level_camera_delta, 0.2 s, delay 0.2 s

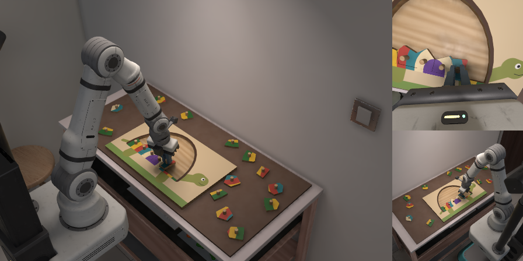R -149 1216 1290, 8 98 15, 89 0 -46, 11. Base. Camera 2068, -2 64 77, 100 3 0

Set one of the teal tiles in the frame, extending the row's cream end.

R499511499500500500489 B500500500
